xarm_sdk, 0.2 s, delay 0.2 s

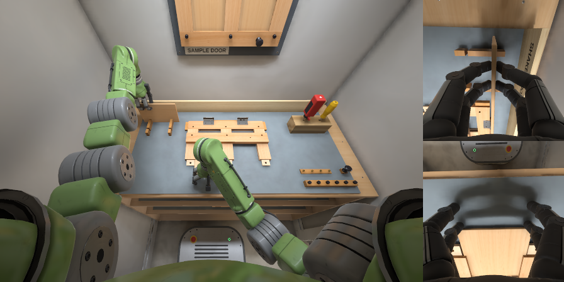R 356 10 29, 0 0 -100, 0 100 0, 106, tips 18 -61 147, 18 61 147, -18 61 147, -18 -61 147. L 705 332 134, 0 0 -100, 100 0 0, 0, tips 18 8 145, 18 -8 146, -18 -8 146, -18 8 146. Base. Head 0 56. Camera 105 1 708, 56 0 -83, 0 -100 0
right.set_servo_cartesian([355.6, 10.4, 28.5, -179.9, 0.0, -179.9])
right.set_gripper_position(712)
right.move_thumb(18.5, -60.9, 146.6)
right.move_index(18.4, 60.8, 146.6)
right.move_middle(-18.4, 60.9, 146.7)
right.move_ring(-18.4, -61.5, 146.6)
left.set_servo_cartesian([704.9, 332.2, 134.0, 179.9, -0.1, 90.0])
left.set_gripper_position(0)
left.move_thumb(18.4, 7.6, 145.4)
left.move_index(18.4, -8.0, 145.7)
left.move_middle(-18.4, -7.7, 146.5)
left.move_ring(-18.4, 7.8, 146.1)
base.move(0.0, 0.0, 0.0)
head.move(-0.1, 56.0)

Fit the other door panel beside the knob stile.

right.set_servo_cartesian([398.9, 10.7, 28.3, -180.0, 0.2, -179.9])
right.set_gripper_position(714)
right.move_thumb(18.5, -60.7, 147.4)
right.move_index(18.4, 60.9, 146.7)
right.move_middle(-18.4, 60.7, 146.9)
right.move_ring(-18.4, -61.5, 147.0)
left.set_servo_cartesian([705.0, 332.2, 134.0, 179.9, -0.2, 90.1])
left.move_thumb(18.4, -14.0, 132.2)
left.move_index(18.4, 23.5, 125.4)
left.move_middle(-18.4, 26.8, 123.8)
left.move_ring(-18.4, -26.1, 124.5)
